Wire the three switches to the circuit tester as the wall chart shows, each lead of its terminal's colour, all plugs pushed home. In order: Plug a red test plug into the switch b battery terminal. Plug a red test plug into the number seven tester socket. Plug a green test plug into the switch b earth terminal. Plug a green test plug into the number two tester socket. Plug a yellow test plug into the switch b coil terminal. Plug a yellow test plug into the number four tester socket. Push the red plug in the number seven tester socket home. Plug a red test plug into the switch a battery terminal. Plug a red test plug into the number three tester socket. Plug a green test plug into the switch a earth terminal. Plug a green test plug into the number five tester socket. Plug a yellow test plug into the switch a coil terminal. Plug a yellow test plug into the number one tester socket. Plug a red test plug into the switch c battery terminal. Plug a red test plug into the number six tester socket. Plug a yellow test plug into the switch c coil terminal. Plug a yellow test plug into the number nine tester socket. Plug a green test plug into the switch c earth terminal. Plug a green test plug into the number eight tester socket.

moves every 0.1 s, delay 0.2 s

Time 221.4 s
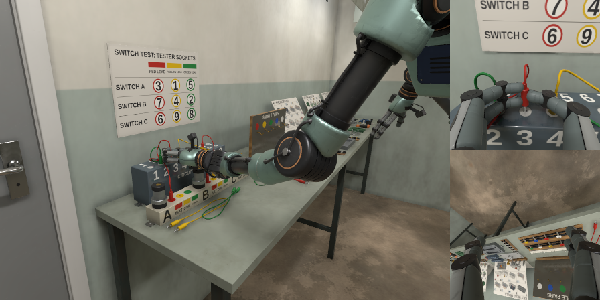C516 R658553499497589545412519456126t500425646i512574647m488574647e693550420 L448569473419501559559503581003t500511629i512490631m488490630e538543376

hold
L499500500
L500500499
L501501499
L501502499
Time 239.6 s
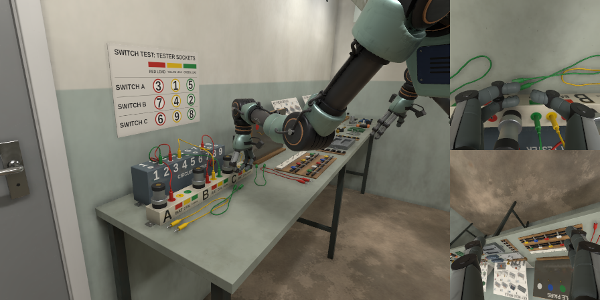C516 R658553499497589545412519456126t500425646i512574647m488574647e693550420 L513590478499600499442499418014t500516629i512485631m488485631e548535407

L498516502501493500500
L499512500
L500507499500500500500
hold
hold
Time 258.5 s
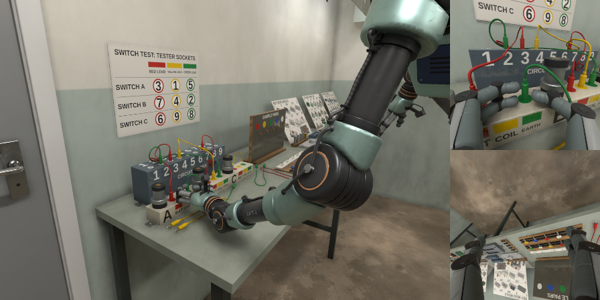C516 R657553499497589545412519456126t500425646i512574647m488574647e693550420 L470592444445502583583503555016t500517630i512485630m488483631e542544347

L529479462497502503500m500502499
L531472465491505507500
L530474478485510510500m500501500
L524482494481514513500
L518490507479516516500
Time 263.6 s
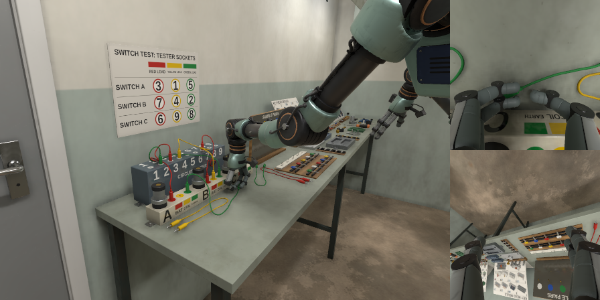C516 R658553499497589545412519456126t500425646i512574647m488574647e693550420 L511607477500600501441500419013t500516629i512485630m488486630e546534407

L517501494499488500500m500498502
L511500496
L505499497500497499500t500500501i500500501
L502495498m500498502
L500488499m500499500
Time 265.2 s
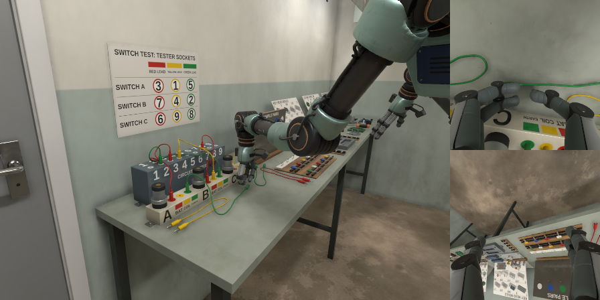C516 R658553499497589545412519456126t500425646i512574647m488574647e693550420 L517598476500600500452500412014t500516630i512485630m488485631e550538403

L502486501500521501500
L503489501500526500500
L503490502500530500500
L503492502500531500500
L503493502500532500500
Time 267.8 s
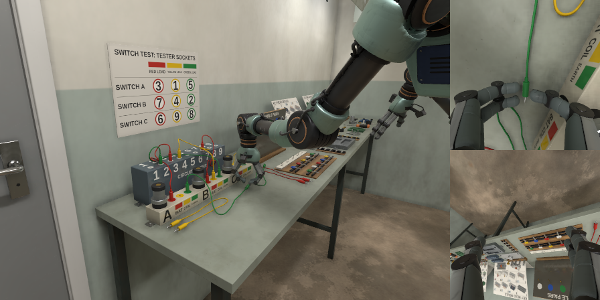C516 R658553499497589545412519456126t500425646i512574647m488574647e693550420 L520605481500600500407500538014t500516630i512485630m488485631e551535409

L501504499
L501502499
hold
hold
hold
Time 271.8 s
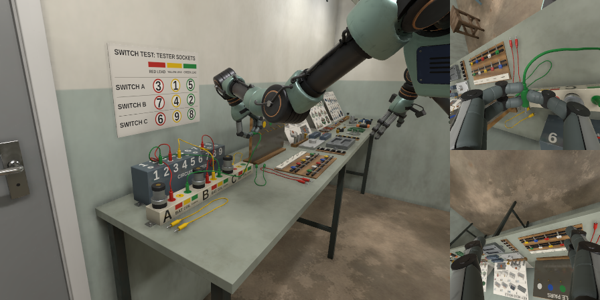C516 R658553499497589545412519456126t500425646i512574647m488574647e693550420 L526557498550584522438553441003t500511629i512490631m488490630e535520416

L486491497498475481500
L484493494499475481500
L482494493499475481500
L481494492501475481500
L480495491503475480500
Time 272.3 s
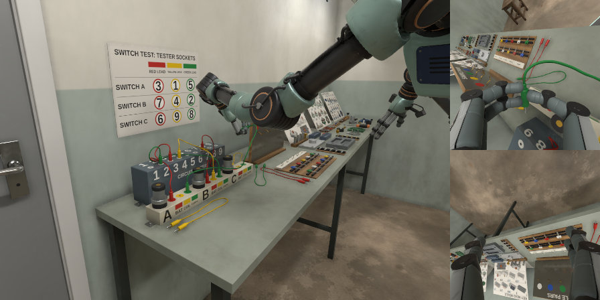C516 R657553499497589545412519456126t500425646i512574647m488574647e693550420 L517552497561563548499562421003t500511629i512490631m488490630e526524405

L480495490506475481500
L480495490508476482500
L481495490510476482500
L481495490512476483500
L481496490513475485500
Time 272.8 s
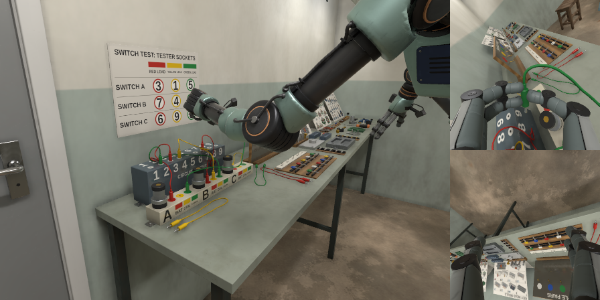C516 R657553499497589545412519456126t500425646i512574647m488574647e693550420 L505549494548535580553561441003t500511629i512490631m488490630e522531383

L481495490513474486500
L481494490513474486500
L481494491513474486500
L482493492512473487500
L483493492511472488500
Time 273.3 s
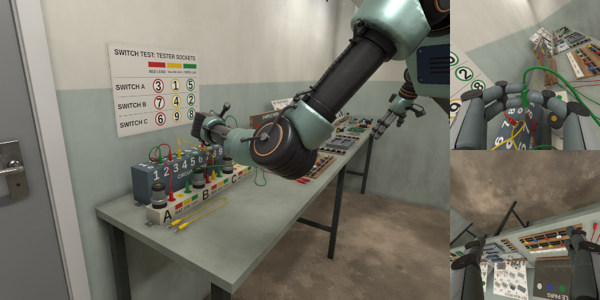C516 R657553499497589545412519456126t500425646i512574647m488574647e693550420 L494546490515509598584552482003t500511629i512490631m488490630e525537363

L484493492510472488500
L484494492509471488500
L484495493508471489500
L484495494507471489500
L482498496506471488500
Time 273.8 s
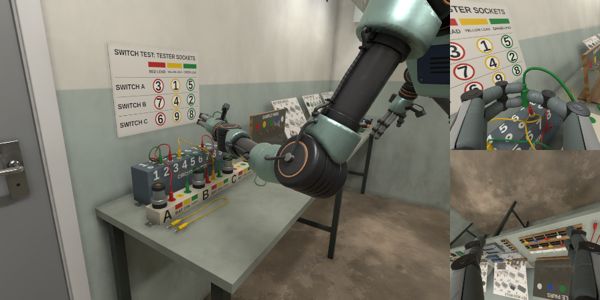C516 R657553499497589545412519456126t500425646i512574647m488574647e693550420 L483543486465495593589530535003t500511629i512490631m488490630e537543359

L479503497506471487500
L474513502505473487500
L469524507504475487500
L471532512503484492500
L476535513502492497500
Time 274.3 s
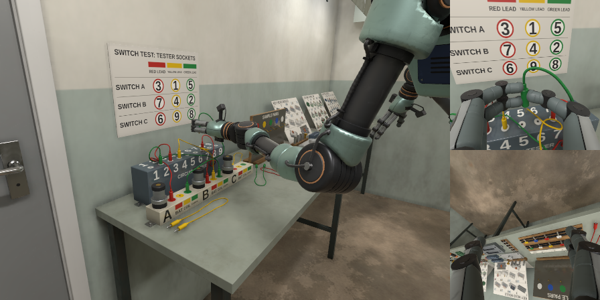C516 R658553499497589545412519456126t500425646i512574647m488574647e693550420 L470549485424501565565507576003t500511629i512490631m488490630e548547376

L483531510
L488524508
L494517504
L498512502
L500506500
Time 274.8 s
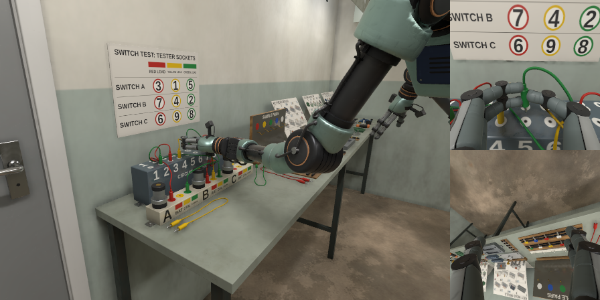C516 R657553499497589545412519456126t500425646i512574647m488574647e693550420 L461565491420502559559504580003t500511629i512490631m488490630e545543389

hold
L500499499500500499500
hold
hold
hold
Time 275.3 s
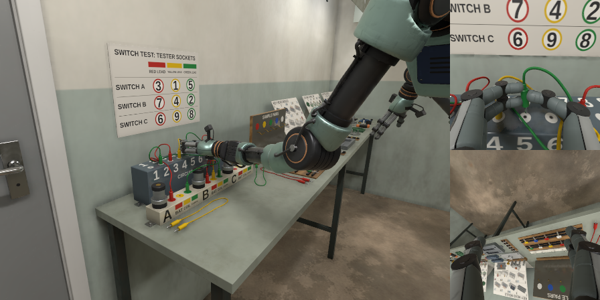C516 R658553499497589545412519456126t500425646i512574647m488574647e693550420 L461566491420503559559503580003t500511629i512490631m488490630e545542389

hold
L500498499
hold
L500498499
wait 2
L500501498500500501500
L500503497501500502500
L500504497501500502500
L501505498
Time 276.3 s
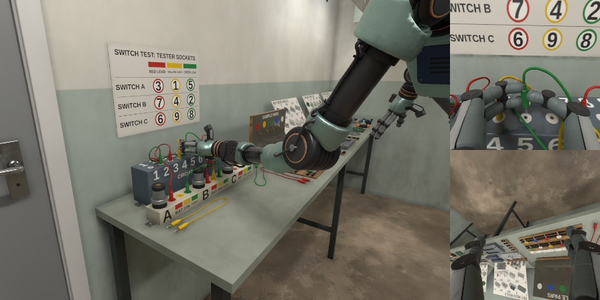C516 R658553499497589545412519456126t500425646i512574647m488574647e693550420 L460566491420502559559504580003t500511629i512490631m488490630e545542390

L501504496
L501502492
L501499491
L502498491
L503498491
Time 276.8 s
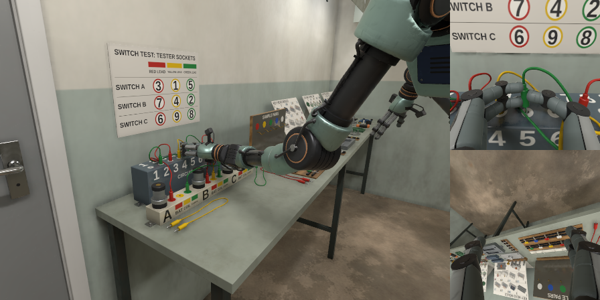C516 R658553499497589545412519456126t500425646i512574647m488574647e693550420 L461568489419501559559504580003t500511629i512490631m488490630e545543388

L504499492
L503498495
L501496498
L499494504
L498494509
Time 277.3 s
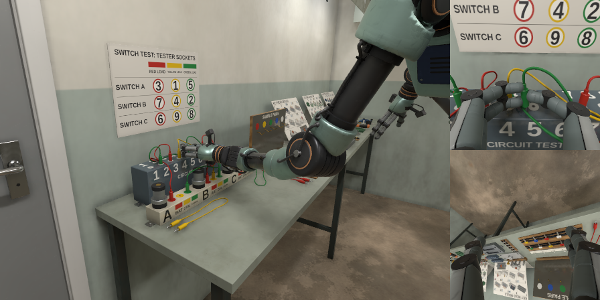C516 R658553499497589545412519456126t500425646i512574647m488574647e693550420 L462567486420500559559504580003t500511629i512490631m488490630e546544384

L497495512
L498497511
L499498507
hold
hold
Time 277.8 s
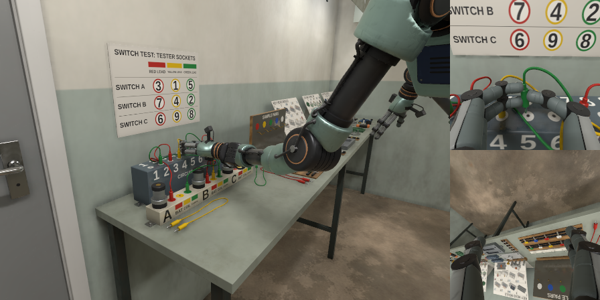C516 R658553499497589545412519456126t500425646i512574647m488574647e693550420 L460566491420500559559504580003t500511629i512490631m488490630e545542390

hold
hold
hold
L501501498
L501504497
L501505498500501499500
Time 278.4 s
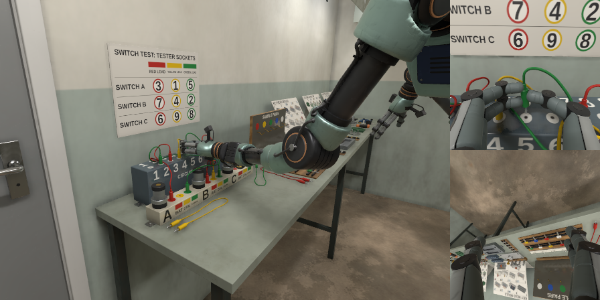C516 R658553499497589545412519456126t500425646i512574647m488574647e693550420 L460566491420500559559504580003t500511629i512490631m488490630e545542390

L501504498
L500503498500500500500
L499502499
L499501500
L498501500
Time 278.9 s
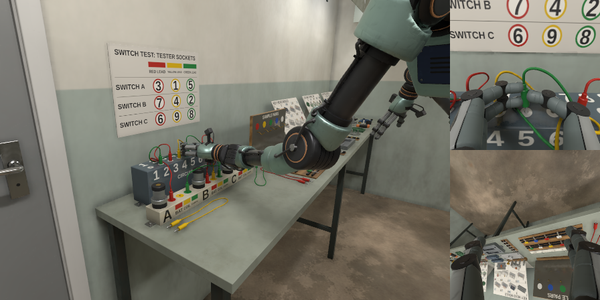C516 R658553499497589545412519456126t500425646i512574647m488574647e693550420 L461568491420501560560504580003t500511629i512490631m488490630e545542390

L498502500
L497501500
L498501499
L499501499
L500502499
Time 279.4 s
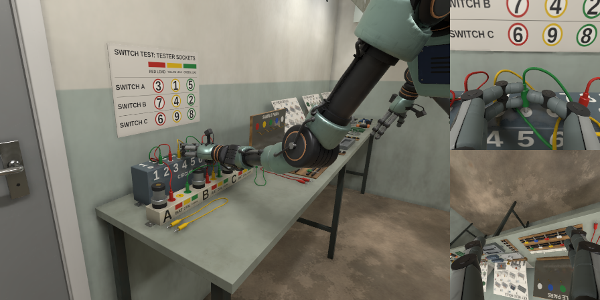C516 R658553499497589545412519456126t500425646i512574647m488574647e693550420 L460569491420501559559504580003t500511629i512490631m488491630e545542391

L500503499
hold
hold
L500508499
L500513500
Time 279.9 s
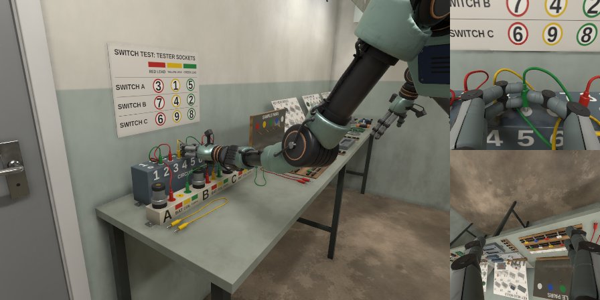C516 R658553499497589545412519456126t500425646i512574647m488574647e693550420 L460569491420501559559504580003t500511629i512490631m488490630e545541392

L501516500
L500516499
L499518499
L499519499
L500520499
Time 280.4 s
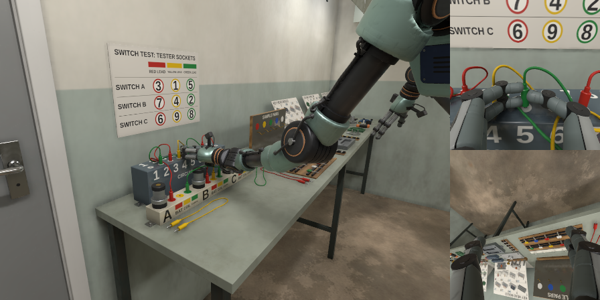C516 R658553498497589545412519456126t500425646i512574647m488574647e693550420 L460571491419499559559504581003t500511629i512490631m488490630e544540395

L501519498
L500519498
L499518499
L500512499
L500506499
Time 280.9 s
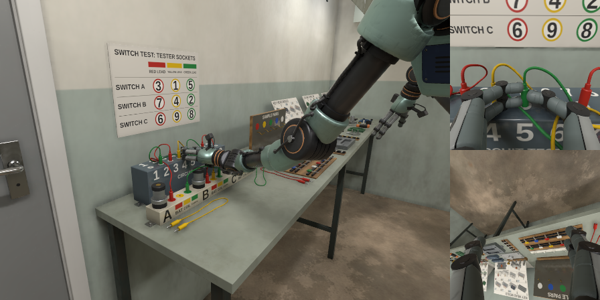C516 R659553498497589545412519456126t500425646i512574647m488574647e692550420 L461572491419499559559505581003t500511629i512490631m488490630e544539396

L500503498
L500501498
hold
L500501499
hold
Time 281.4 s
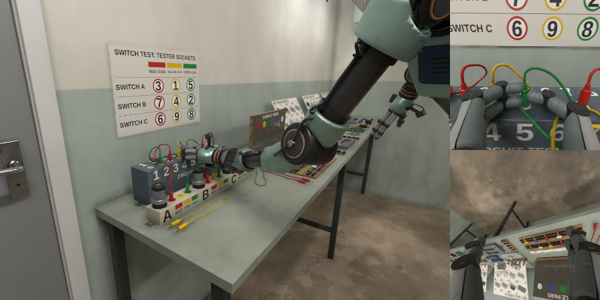C516 R658553499497589545412519456126t500425646i512574647m488574647e693550420 L461572491420501560559504580003t500511629i512490631m488490630e545541393

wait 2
Lt500490494i500509495m500509495
Lt500499498i500501498m500501498
Lt500505501i500495500m500496500
Lt500505501i500494500m500495500
L500501498t500505501i500494500m500495501
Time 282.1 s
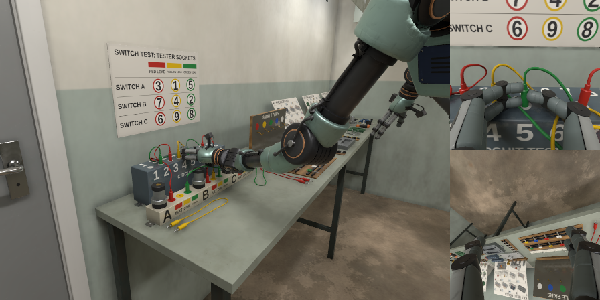C516 R658553499497589545412519456126t500425646i512574647m488574647e693550420 L461572491420501560560504580005t500512629i512490630m488489630e545541393

Li500498500m500494501
hold
L500501497m500494501
L504500494m500493502
L510499489
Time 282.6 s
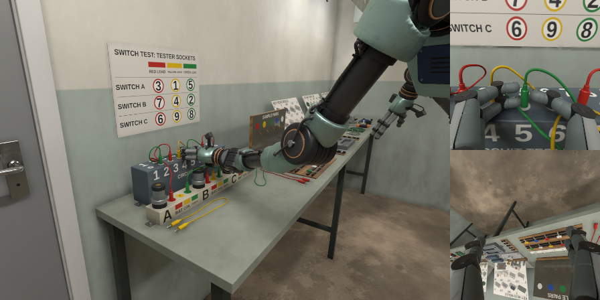C516 R658553499497589545412519456126t500425646i512574647m488574647e693550420 L461572492420501560560504580014t500517630i512485630m488488629e545541393

L518497484m500494502
L525493481t500499500
L533488477m500499500
L539483472m500502500
L543479467500502502500m500504499
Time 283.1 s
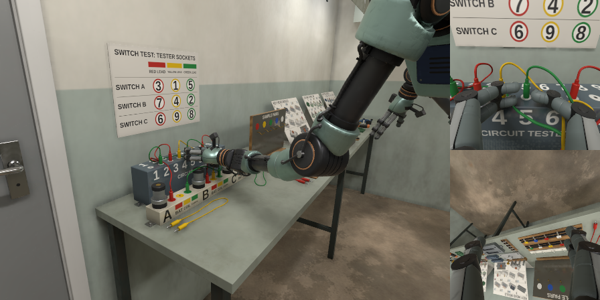C516 R657553499497589545412519456126t500425646i512574647m488574647e693550420 L468571485420501560560504580017t500517630i512485630m488481632e552547380

L543475462500504503500
L536472455498510507500
L528471450496518511500
L515481454493523512500m500501500
L506494460489524511500
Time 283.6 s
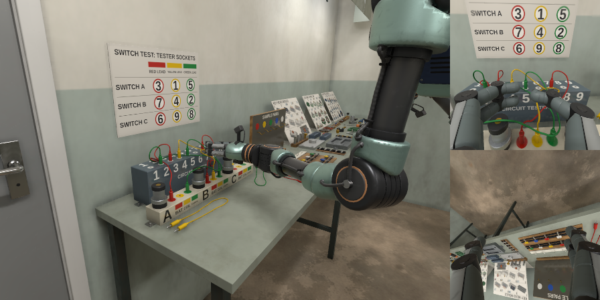C516 R658553499497590545412519456126t500425646i512574647m488574647e693550420 L491557462430497571570512570015t500517630i512485630m488484631e561549347

L500508467485524509500
L496519473481524506500
L492526480477522502500
L490528485475520500500
L489529487473518499500
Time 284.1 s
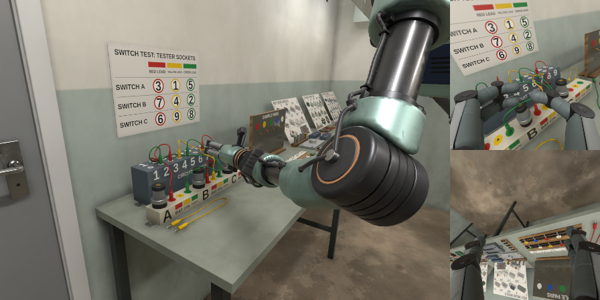C516 R657553499497589545412519456126t500425646i512574647m488574647e693550420 L491561447463511592588535531014t500516630i512485630m488485631e529524321

L488530487472516499500
L487527486471514499500
L485526482470513500500
L483522478470511502500
L483519475470509503500
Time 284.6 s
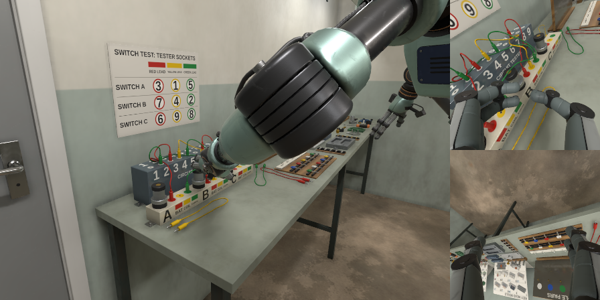C516 R657553499497589545412519456126t500425646i512574647m488574647e693550420 L485578440491557581591538483014t500516630i512485630m488485631e512508325

L483515471468507506500
L484510468469506508500
L485507467472505509500
L487507468475504509500
L490510473480502508500
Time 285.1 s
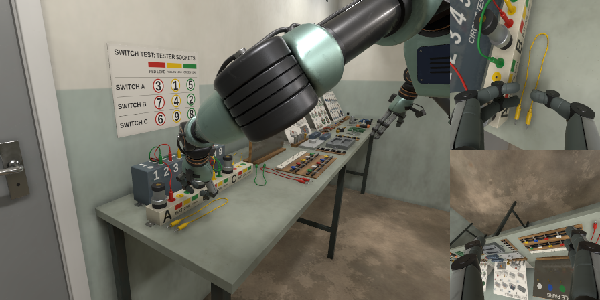C516 R657553499497589545412519456126t500425646i512574647m488574647e693550420 L475588424492591540583529451014t500516630i512485630m488485631e508509331

L491515480484501506500
L494517489490501504500
L498515498
L500509500
hold
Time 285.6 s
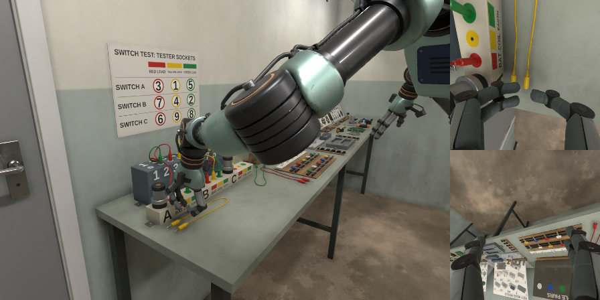C516 R657553499497589545412519456126t500425646i512574647m488574647e693550420 L469596413482598513578522441014t500516630i512485630m488485631e514519336

hold
hold
L501499500
hold
hold
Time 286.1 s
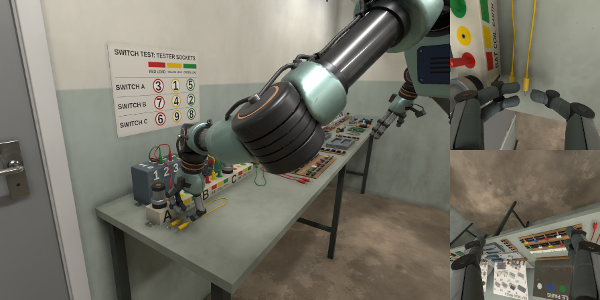C516 R657553499497589545412519456126t500425646i512574647m488574647e693550420 L469597413482597513578522441014t500516630i512485630m488485631e514520337

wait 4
L502499500
hold
hold
hold
L500507499
L498515500
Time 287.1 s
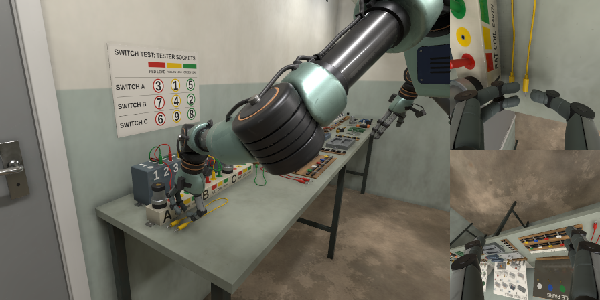C516 R657553499497589545412519456126t500425646i512574647m488574647e693550420 L469597413482597513578522441014t500516630i512485630m488485631e515521337

L498518501
L498517502
L499513501
L500507500
L500503500
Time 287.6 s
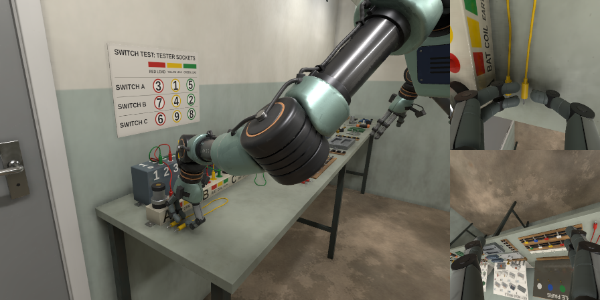C516 R657553499497589545412519456126t500425646i512574647m488574647e693550420 L468606414482598513578522441014t500516630i512485630m488485631e519527341

L500502500
hold
hold
hold
hold
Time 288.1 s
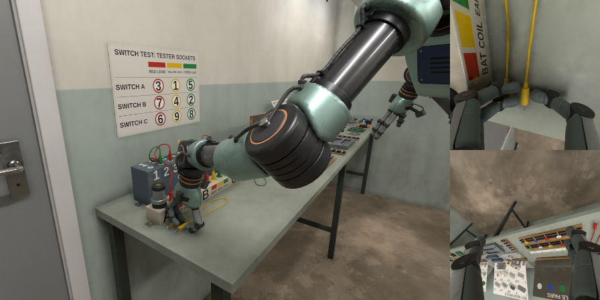C516 R657553499497589545412519456126t500425646i512574647m488574647e693550420 L468608414482597513578522441014t500516630i512485630m488485631e520528342

L501499500
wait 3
Lt500495500i500505500m500505500
hold
Li500505500m500505500
Lt500496500i500505500
Lt500500499i500501499m500501499
Lt500498498i500502498m500502498
